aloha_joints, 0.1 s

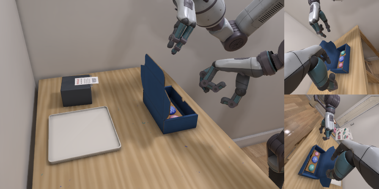R joints 34 26 -6 117 56 -92 -54, 638 -206 1034, 38 -7 -92, 23 97 2, 24, tips 21 27 153, 22 89 155, 9 54 93. L joints 44 41 -53 121 31 -50 4, 600 10 937, 38 -8 -92, -49 83 -27, 25, tips 24 -26 133, 25 -90 135, 9 -55 93. Torso joints 542. Base. Camera 1017 542 1321, -29 -81 -50, -94 33 1
[0.772, 0.716, -0.928, 2.114, 0.546, -0.879, 0.061, 0.21, 0.024, -0.026, 0.133, 0.025, -0.090, 0.135, 0.009, -0.055, 0.093, 0.602, 0.460, -0.101, 2.048, 0.973, -1.604, -0.942, 0.20, 0.021, 0.027, 0.153, 0.022, 0.089, 0.155, 0.009, 0.054, 0.093, 0.542, 0.000, 0.000, 0.000]

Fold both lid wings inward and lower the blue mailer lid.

[0.901, 0.776, -1.042, 2.036, 0.770, -0.679, -0.256, 0.21, 0.024, -0.026, 0.133, 0.025, -0.090, 0.135, 0.009, -0.055, 0.093, 0.571, 0.490, -0.059, 1.983, 1.119, -1.535, -1.207, 0.20, 0.022, 0.027, 0.153, 0.022, 0.089, 0.155, 0.009, 0.055, 0.094, 0.542, 0.000, 0.000, 0.000]
